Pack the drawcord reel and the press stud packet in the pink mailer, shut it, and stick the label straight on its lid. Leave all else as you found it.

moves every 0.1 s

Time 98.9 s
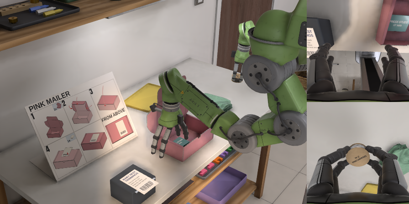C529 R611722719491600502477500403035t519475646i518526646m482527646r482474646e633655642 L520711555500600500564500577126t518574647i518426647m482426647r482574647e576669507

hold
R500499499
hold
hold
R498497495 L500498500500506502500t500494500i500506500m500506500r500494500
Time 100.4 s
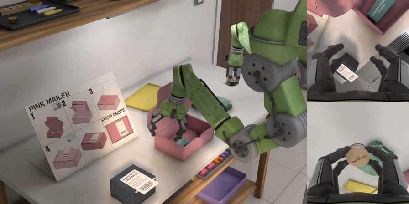C529 R600716696495600505493505400035t519475646i518526646m482527646r482474646e630663623 L515704564476596512596526488073t518548647i518460647m482460647r482540647e578677506

R484494471500493498500i501477492m501476492r501524492e496503490 L496490508500531510500t500491500i500512500m500512500r500488500e500513500
R485495471499493499500i501477492m501476492r501524492e497502482 L497490507500532509500t500491500i500512500m500512500r500488500e499507501
R485495470499493499500i501477492m501476492r501524492 L496489507500532509500t500491500i500512500m500512500r500488500
R485496469500493499500i501477492m501476492r501524492 L496490507500532510500t500488500i500506500m500506500r500494500
R485496470500493499500i501477492m501476492r501524492 L496491507499532510500t500488500i500505500m500505500r500495500
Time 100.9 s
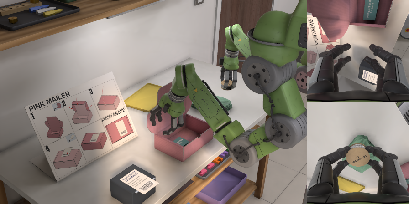C529 R592714682497600505505505400035t519475646i518526646m482527646r482474646e628665613 L513699569471592527569540440042t518533647i518475647m482475647r482525647e579681505

R486496470499493499500i501477492m501476492r501524492 L496491507499532510500t500488500i500503500m500503500
R485497471499492499500i501477492m501476492r501524492 L496490507499531509500t500493498i500513496m500513496r500487496
R485497471499492499500i501477492m501476492r501524492 L496491507500531509500t500498500i500501500m500501500r500499500
R485497470499492499500i502477492m502476492r501524492 L496491507500532509500t500498500
R486498470499492499500i502477492m502476492r502524492 L495491507499532510500
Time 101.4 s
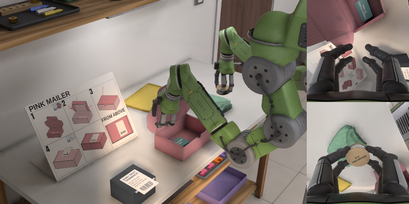C529 R584712667498600504519504402035t519475646i518526646m482527646r482474646e628666604 L511694573475587542519547414029t518524647i518478646m482478646r482522646e576683507

R486498470499492500500i502477492m502476492r502524492 L495491507499532510500
R486498470499492500500i502477492m502476492r502524492 L496492507499532510500
R486499470499491500500i502477492m502476492r502524492 L495492507499531510500
R486499471498491500500i502477492m502476492r502524492 L495492507499531509500
R486499471498491500500i502477492m502476492r502524492 L495493507499532509500
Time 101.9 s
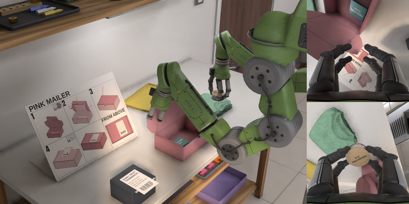C529 R576712652498600502534503406035t519475646i518526646m482527646r482474646e629667596 L508690577487585551462543418029t518523647i518477647m482477647r482523647e569682510

R486499471499491500500i502477492m502476492r502524492 L495493507499532509500
R486499470499491500500t499516494i502477492m502476492r502524492 L495494507499532510500
R486498470498491501500i502477492m502476492r502524492 L494495506499531510500
R486499470498491501500i502477492m502476492r502524492 L495496506499531509500
R487500470498491501500i502477492m502476492r502524492 L495496507499531509500
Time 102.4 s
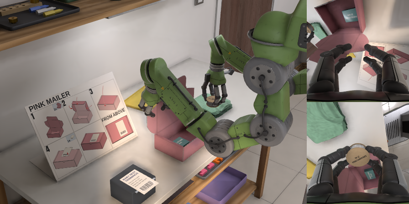C529 R569712637498600500549501413035t519475646i518526646m482527646r482474646e629667591 L506688581503585552418532452030t518523647i518477647m482477647r482523647e560678515

R486500471498491501500i502477492m502476492r502524492 L494497507499532509500
R486499471498490501500i502477492m502476492r502524492 L494499506499532509500
R486500470498490501500i502477492m502476492r502524492 L494499506499531509500
R487499470498490502500i502477492m502476492r502524492e499502497 L495500506499531510500e486482510
R487499471498490502500i502477492m502476492r502524492 L495501506499531510500
